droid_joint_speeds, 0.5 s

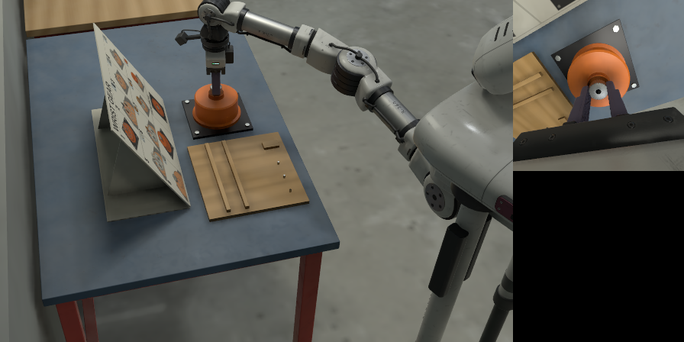R joints 12 103 -90 43 -81 100 -23, 909 123 101, 0 0 -100, 82 -58 0, 27. Torso joints 552. Base. Camera -318 1000 1208, 56 -47 -68, -63 -78 2

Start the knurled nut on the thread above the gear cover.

[0.00, 0.03, -0.07, 0.01, 0.06, -0.03, 2.08, 0.83, 0.000, 0.000, 0.000, 0.000]
